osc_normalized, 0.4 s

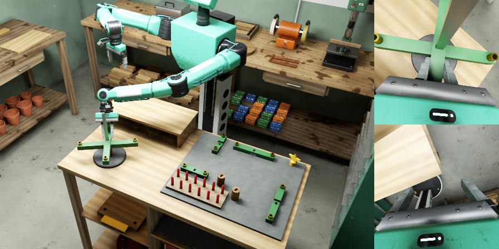R 462 -282 316, 0 0 -100, 0 -100 0, 110. L 773 -37 114, 41 41 -81, 72 -70 1, 30. Base. Camera 1618 1148 1319, -61 -49 -62, -64 77 2

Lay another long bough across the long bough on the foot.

[0.000, 0.000, 0.000, 0.000, 0.000, 0.000, -1.00, 0.000, -0.001, -0.119, -0.001, 0.009, 0.006, 0.64, 0.000, 0.000, 0.000]
